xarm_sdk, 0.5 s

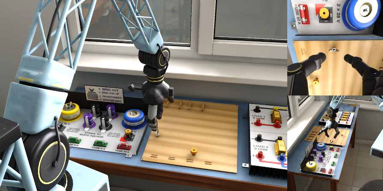R 640 -1 79, 4 1 -100, 97 23 4, 47, tips 0 -36 176, 30 125 157, 0 34 178, -30 125 157. Base. Camera -294 -512 841, 73 44 -52, 49 -87 -4
arm.set_servo_cartesian([639.7, -0.7, 79.3, 177.7, -0.2, 103.0])
arm.set_gripper_position(263)
arm.move_thumb(0.0, -36.4, 175.7)
arm.move_index(30.3, 124.7, 156.7)
arm.move_middle(0.0, 34.0, 178.1)
arm.move_ring(-30.3, 124.5, 156.8)
base.move(0.0, 0.0, 0.0)

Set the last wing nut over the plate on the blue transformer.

arm.set_servo_cartesian([639.4, -0.7, 32.5, 177.8, -0.2, 101.7])
arm.set_gripper_position(265)
arm.move_thumb(0.0, -35.9, 175.9)
arm.move_index(30.3, 124.3, 156.9)
arm.move_middle(0.0, 34.2, 177.7)
arm.move_ring(-30.3, 124.6, 156.8)
